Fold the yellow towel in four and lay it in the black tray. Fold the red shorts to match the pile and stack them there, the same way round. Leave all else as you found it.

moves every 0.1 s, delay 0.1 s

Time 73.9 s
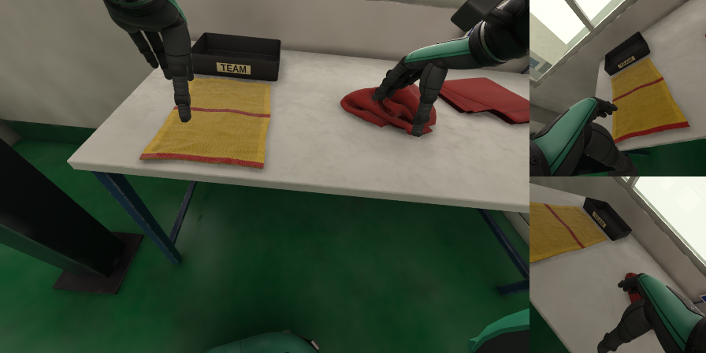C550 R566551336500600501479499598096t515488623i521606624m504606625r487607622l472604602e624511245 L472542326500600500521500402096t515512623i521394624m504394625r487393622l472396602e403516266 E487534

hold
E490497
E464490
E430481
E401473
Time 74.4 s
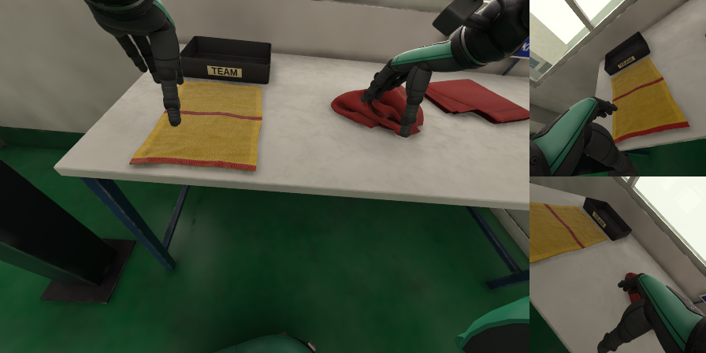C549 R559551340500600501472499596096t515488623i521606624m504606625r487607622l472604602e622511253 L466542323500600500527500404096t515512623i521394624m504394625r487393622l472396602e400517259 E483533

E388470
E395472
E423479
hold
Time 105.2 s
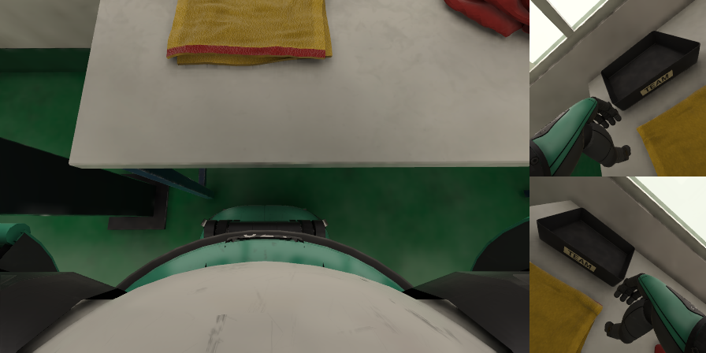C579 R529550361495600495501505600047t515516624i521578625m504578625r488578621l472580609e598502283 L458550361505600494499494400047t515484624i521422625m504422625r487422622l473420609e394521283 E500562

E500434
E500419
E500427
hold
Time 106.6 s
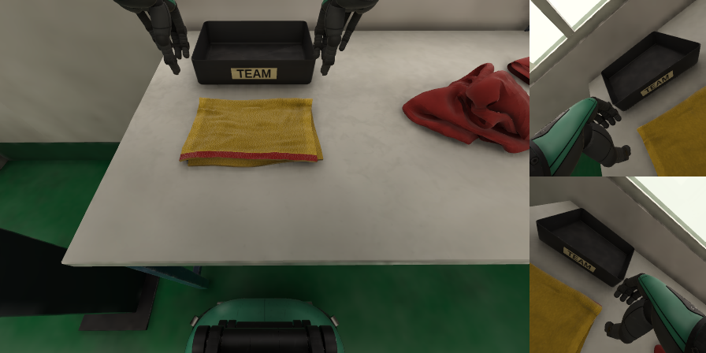C558 R529554354495600495501505600047t515516624i521578625m504578625r488578621l472580609e597507277 L458554355505600495499495400047t515484624i521422625m504422625r487422622l473420609e394526277 E500541

L500502503 B528497500
B529497500
B527497500
B522498500
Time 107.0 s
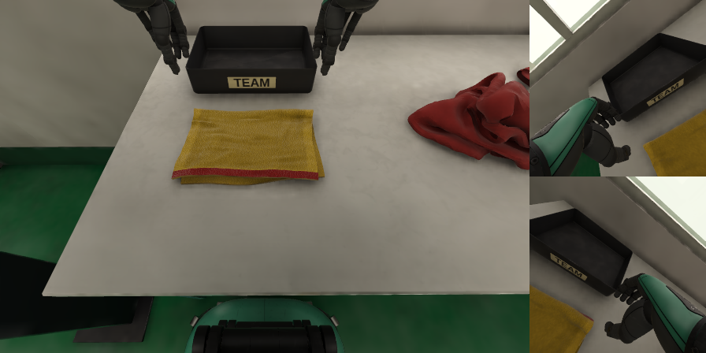C558 R529555354495600495501505600047t515516624i521578625m504578625r488578621l472580609e597507275 L458555355505600494499494400047t515484624i521422625m504422625r487422622l473420609e394526275 E500541

B515498500
hold
hold
hold
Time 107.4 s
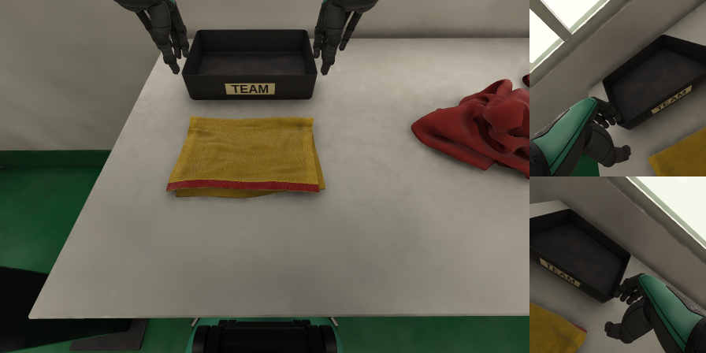C558 R529555354495600494501506600047t515516624i521578625m504578625r488578621l472580609e597507276 L458555355505600494499494400047t515484624i521422625m504422625r487422622l473420609e394526276 E500541

hold
hold
R500500501 Lt500501500i500499500m500499500r500499500l500499500
R501498499t500494500i500506500m500506500r500506500l501504500 L501499499500503500500t500506500i500494500m500494500r500494500l500496500
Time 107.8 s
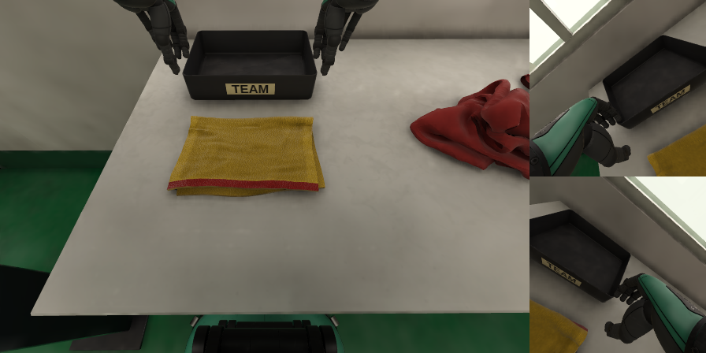C558 R529555354495600495501505600047t515516624i521578625m504578625r488578621l472580609e597507277 L458555355505600494499494400047t515484624i521422625m504422625r487422622l473420609e394526277 E500541

R502495497t500491500i500509500m500509500r500509500l501507500 L502498498500506500500t500509500i500491500m500491500r500491500l500492500
R503494495501501500500 L504499497500509499500
R504493494501502500500m500504500r500504500 L505500497500512499500
R505492494l500502500 L506500496500516499500l500498500
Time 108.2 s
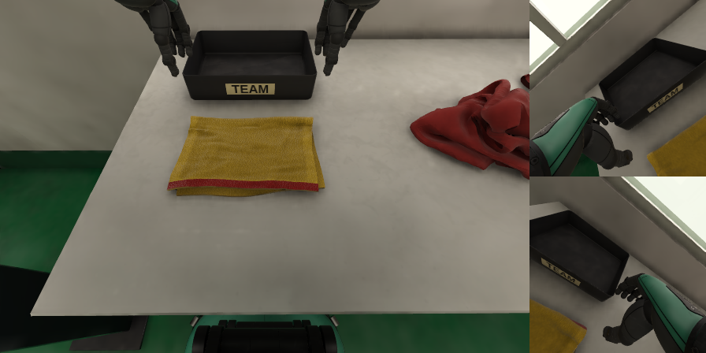C558 R530553353495600496502504600063t515508625i521586625m504586625r488587622l473587609e598506276 L459554354505600494490494401063t515492624i521414625m504414625r487414622l473412609e394526277 E500541

R505490493500502500500l500502500 L507500496499518498500
R506489492500502500500 L507500496499519498500
R506489492500502500500 L507499496500519498500
R506490492501502500500 L507499495500519498500
